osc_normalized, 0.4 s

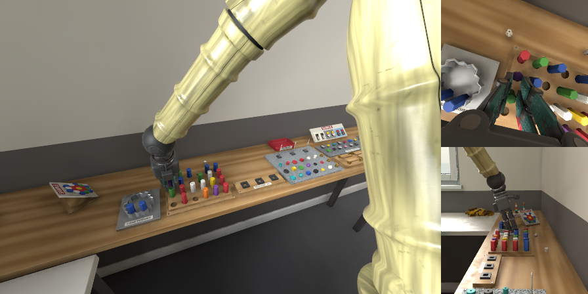R 621 83 68, 29 5 -95, 18 -98 0, 17. Camera 138 -17 511, 83 -16 -53, -19 -98 0

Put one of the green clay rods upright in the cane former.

[-0.003, 0.005, 0.093, 0.000, 0.000, 0.000, 0.76]
